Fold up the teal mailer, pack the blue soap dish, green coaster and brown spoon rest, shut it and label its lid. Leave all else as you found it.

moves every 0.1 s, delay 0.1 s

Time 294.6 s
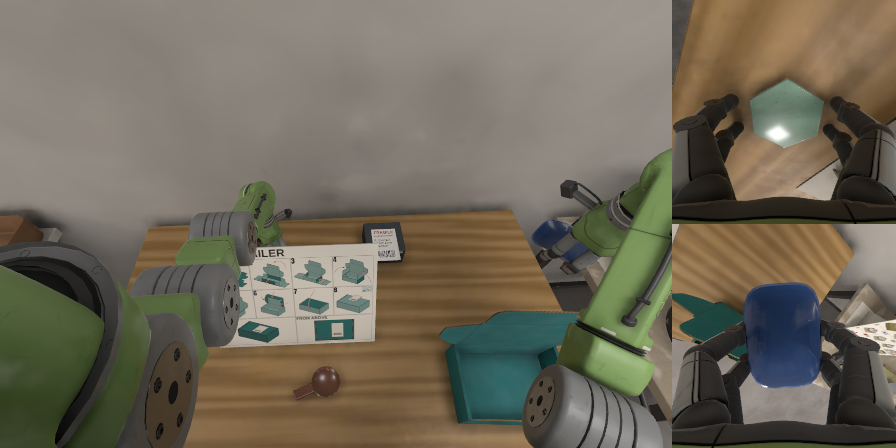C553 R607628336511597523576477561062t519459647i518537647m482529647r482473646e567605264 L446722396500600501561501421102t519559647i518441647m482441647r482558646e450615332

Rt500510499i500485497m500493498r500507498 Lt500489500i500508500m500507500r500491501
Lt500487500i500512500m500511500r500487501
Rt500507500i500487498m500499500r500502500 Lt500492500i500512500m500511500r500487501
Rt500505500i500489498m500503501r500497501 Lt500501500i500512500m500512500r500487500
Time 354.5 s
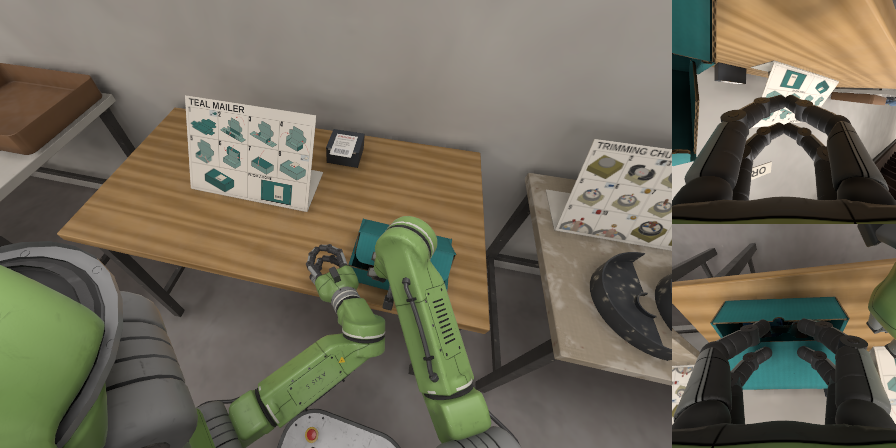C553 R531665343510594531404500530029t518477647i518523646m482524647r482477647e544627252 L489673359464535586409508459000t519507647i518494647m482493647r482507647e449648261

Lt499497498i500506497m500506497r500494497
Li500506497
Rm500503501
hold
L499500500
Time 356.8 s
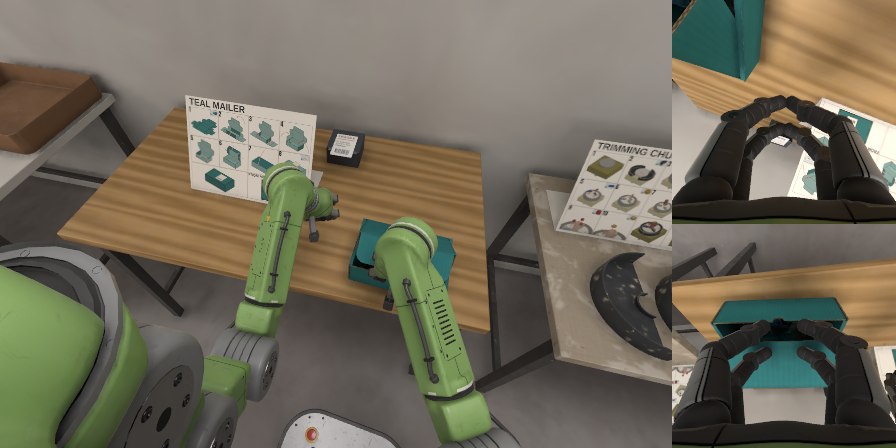C553 R532665343510594532405501530029t518477647i518523646m482523647r482477647e545628252 L498662387530586540405529508000t518508646i518495646m482494646r482507646e464637296

Rm500502501 L566504506479518489500
Rm500501500 L564504504479517489500m500503498
L563507500479517489500
L560509497481516489500
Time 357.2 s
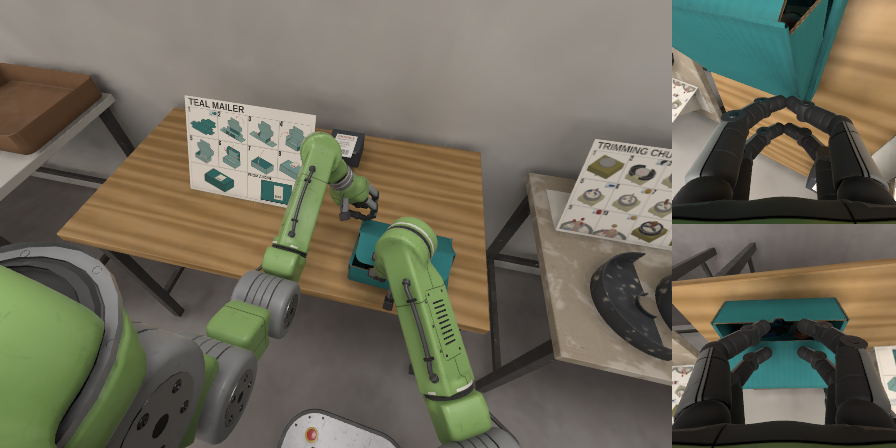C553 R532665342510594532404500530029t518477647i518523646m482524647r482477647e545628251 L525664388549587503414547520000t518508646i518495646m482494646r482507646e473623317

L540506496487510493500
L516502497495504497500r500497498
R500500499m500500501
hold
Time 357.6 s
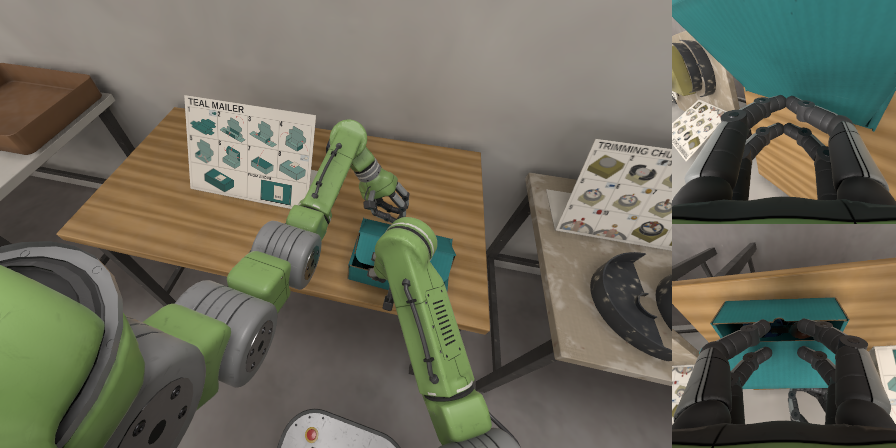C553 R531665342510594532404500530029t518477647i518523646m482524647r482477647e544627250 L539666387555582483421557523000t518508646i518495646m482494646r482507646e477616324

hold
hold
Lt500502501i500498501m500497501r500503501
L500501497t500500501m500499501r500500501
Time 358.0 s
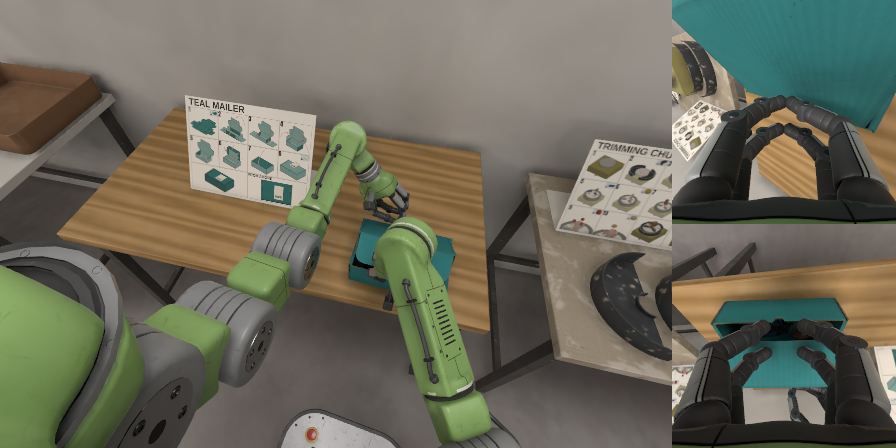C553 R532665342510594532404500530029t518477647i518523646m482523647r482477647e545628251 L539666387555582483422558523000t518508646i518495646m482494646r482507646e478616325

Rm500499500 L498505493
R500501501501500500500 L498507491t500497500m500501500
R501501503503500499500 L498506492t500497498i500506497m500504497r500496497
R502503505505499499500 L499502496t500485491i500524486m500522487r500478487
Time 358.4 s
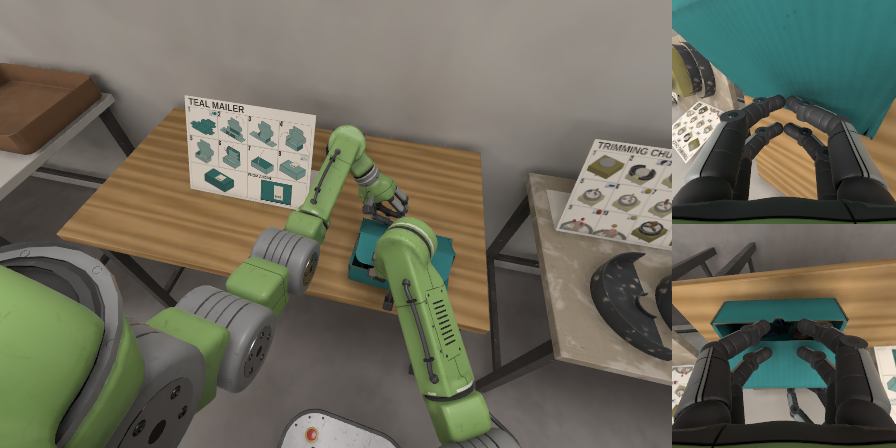C553 R531665343510594533404500529029t518477647i518523646m482523647r482477647e545628250 L538669384555582483422558523000t518508647i518493647m482493647r482508647e477619322

R502506505505499499500 Lt501475483i500538472m500536474r500464474
R502509506505500499500m500501500 L500501498t501474482i500539469m500537471r500463471
R502510506505500498500 L500501498t501481487i500531478m500529480r500471480
R502510506504500499500 Lt500488493i500522487m500520488r500480488
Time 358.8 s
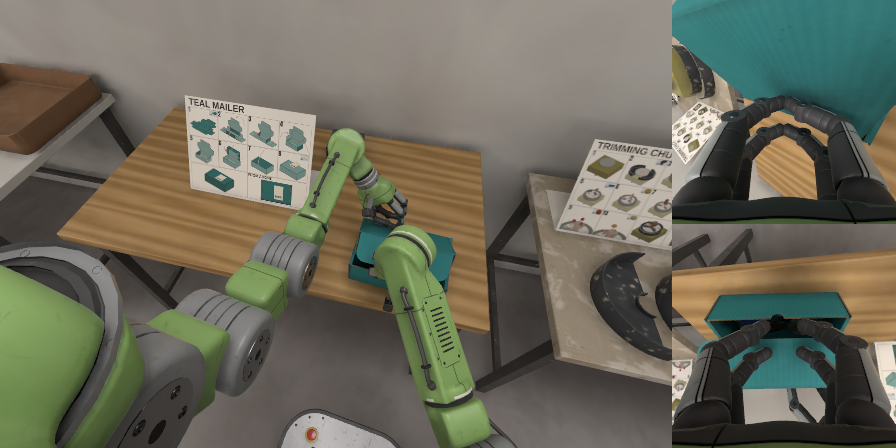C553 R532668345512591539404500529029t518477647i518523646m482522647r482477647e545631249 L538669384555582483422558523000t518505644i518496645m482495644r482505644e477619322

R502510505504500499500 L500501498t500495497i500513493m500511494r500490494
R501508504504500499500m500501500 L499501498t500502500i500502498m500501499r500500499
R501504502 Lt500503501i500500499m500498500r500502500
Lt500503501
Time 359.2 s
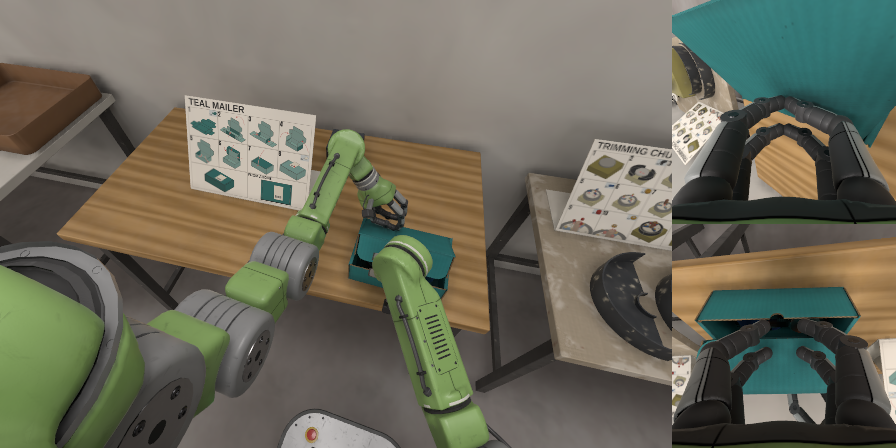C553 R533671347513589544404500529029t518477647i518523646m482523646r482477647e545632247 L538669384555582483422558523000t518507644i518495645m482494644r482507644e476619322

R500500500m500501500 Lt500499499i500507497m500505497r500495497
Rr500499500 Lt500488492i500523485m500522486r500478486
L500500499t501478484i500536471m500535473r500465473
Lt501482489i500529479m500528481r500472481
